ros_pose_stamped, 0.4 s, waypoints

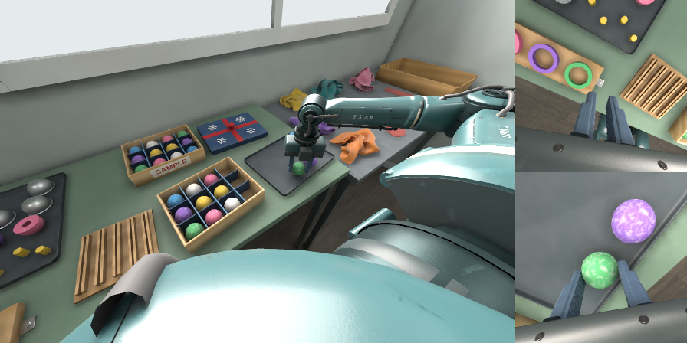R 373 -352 34, -1 -1 -100, -56 -83 1, 44. L 370 379 224, 0 0 -100, 33 -94 0, 15. Base. Head -29 48. Camera 98 -39 456, 58 -33 -74, -49 -87 0
right_pose: {position: {x: 0.3733, y: -0.3524, z: 0.0345}, orientation: {x: 0.956, y: -0.292, z: -0.004, w: 0.006}}
right_gripper: {position: 0.0435}
left_pose: {position: {x: 0.3699, y: 0.3792, z: 0.2239}, orientation: {x: -0.986, y: -0.168, z: 0.002, w: 0.000}}
left_gripper: {position: 0.0147}
base: {forward: 0.0000, left: 0.0000, turn_left: 0.000}
head: {pan: -0.514, tilt: 0.837}

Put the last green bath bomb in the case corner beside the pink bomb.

right_pose: {position: {x: 0.3773, y: -0.3435, z: 0.0818}, orientation: {x: 0.956, y: -0.292, z: -0.003, w: 0.006}}
right_gripper: {position: 0.0407}
left_pose: {position: {x: 0.3700, y: 0.3791, z: 0.2239}, orientation: {x: -0.986, y: -0.168, z: 0.001, w: 0.000}}
base: {forward: 0.0001, left: -0.0002, turn_left: 0.000}
head: {pan: -0.512, tilt: 0.837}
